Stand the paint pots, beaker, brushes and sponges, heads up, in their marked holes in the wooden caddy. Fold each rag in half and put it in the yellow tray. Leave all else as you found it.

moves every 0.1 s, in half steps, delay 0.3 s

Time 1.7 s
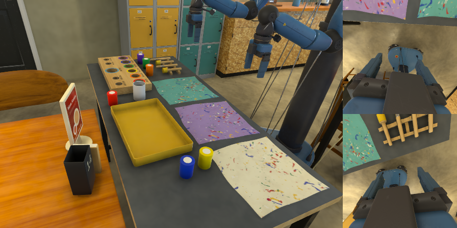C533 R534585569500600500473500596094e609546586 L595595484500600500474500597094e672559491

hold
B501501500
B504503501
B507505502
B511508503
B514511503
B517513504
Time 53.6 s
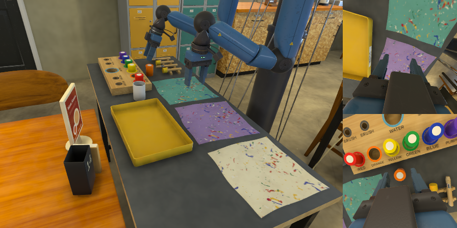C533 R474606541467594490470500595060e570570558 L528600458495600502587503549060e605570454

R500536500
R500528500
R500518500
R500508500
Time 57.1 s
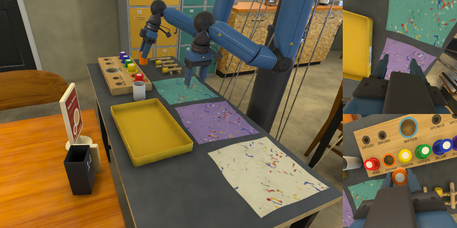C533 R467598527468594488465500594041e558569555 L528600458495600502587503549060e606570454

R493534488
R498532497
R500524500
R501514502
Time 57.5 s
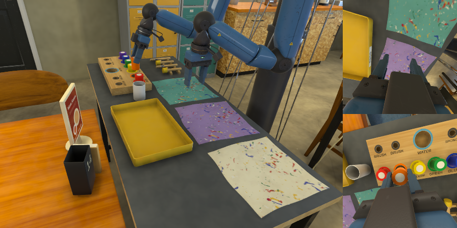C533 R460602515468594487461500592041e551567551 L528600458495600502587503549060e605570454

hold
hold
hold
hold
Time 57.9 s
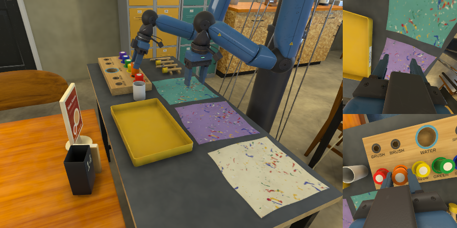C533 R460607515468594487461500592041e552567551 L528600458495600502587503549060e606570454

hold
R500504500
R499508498
R500510500
R500510500
R502510499
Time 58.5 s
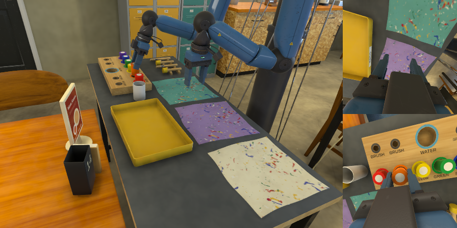C533 R460608515468594487461500592041e552567551 L528600458495600502587503549060e605570454

R502510499
R500510500
R500510500
R501510502
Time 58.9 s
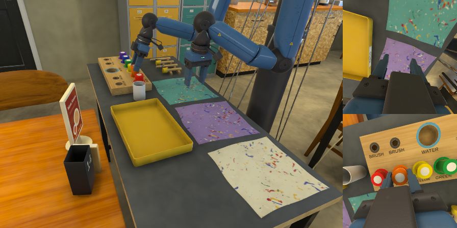C533 R460611515468594487461500592041e552567551 L528600458495600502587503549060e605570454

R501510502
R500510500
R500510500
R502510499
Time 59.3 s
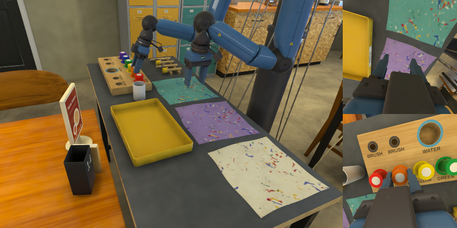C533 R460613515468594487461500592041e553567551 L528600458495600502587503549060e605570454

R502508499
R500504500
hold
hold
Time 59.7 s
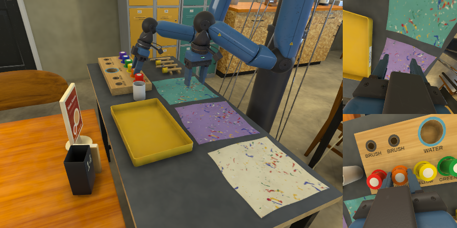C533 R460615515468594487461500592041e553567551 L528600458495600502587503549060e605570454

R500500500
hold
hold
hold
R500500500500500500511
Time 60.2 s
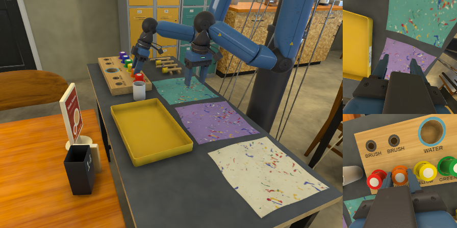C533 R460615515468594487461500592041e553567551 L528600458495600502587503549060e606570454

hold
hold
hold
hold
R500492500
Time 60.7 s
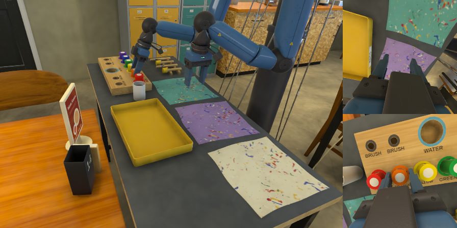C533 R460615515468594487461500592052e553567551 L528600458495600502587503549060e606570454

R500484500
R500466500
R502448499
R506444478499496498500
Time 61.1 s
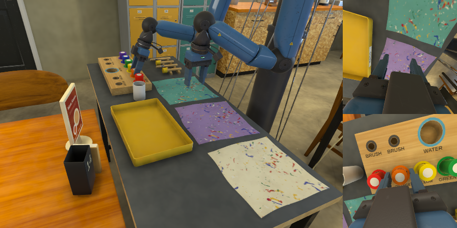C533 R460614515468594487461500592052e553567551 L528600458495600502587503549060e605570454

R513452449499492498522
R518470426502490499500
R520490410502488499500
R522498405500486500500
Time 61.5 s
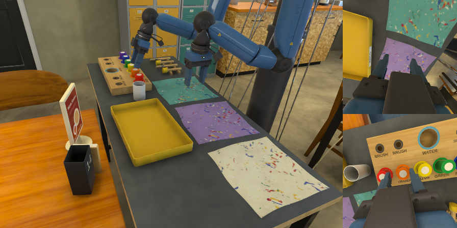C533 R461604511469594485459501591052e551567550 L528600458495600502587503549060e605570454

R523500407500486500500
R520498410500486500500
R519500416498488501500
R515508434497490499500
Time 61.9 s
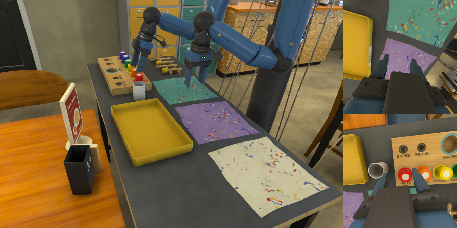C533 R465601491470594484451499587073e548565544 L528600458495600502587503549060e605570454

R512520456499494498500
R506530478500496500500
R502536492
R502540499
